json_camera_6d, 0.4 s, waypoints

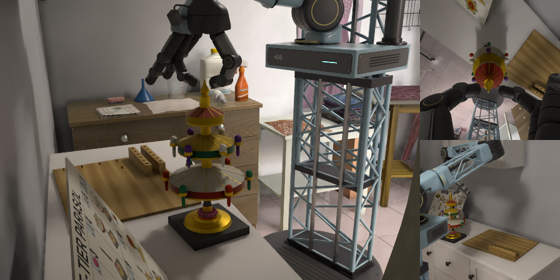R -14 -114 856, 2 95 30, -82 -16 55, 33, tips 0 -30 158, 30 120 161, 0 27 160, -30 124 157. Base. Camera 1283, -2 -95 -30
{"arm": {"position": [-0.014, -0.114, 0.856], "rotation": [-0.571, 0.253, -0.781, -0.820, -0.156, 0.550], "gripper": 0.033, "thumb": [0.000, -0.030, 0.158], "index": [0.030, 0.120, 0.161], "middle": [0.000, 0.027, 0.160], "ring": [-0.030, 0.124, 0.157]}, "base": [0.000, 0.000, 0.000]}

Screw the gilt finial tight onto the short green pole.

{"arm": {"position": [0.012, -0.158, 0.855], "rotation": [-0.269, 0.288, -0.919, -0.963, -0.063, 0.262], "gripper": 0.033, "thumb": [0.000, -0.030, 0.158], "index": [0.030, 0.124, 0.157], "middle": [0.000, 0.027, 0.159], "ring": [-0.030, 0.124, 0.157]}, "base": [0.000, 0.000, 0.000]}
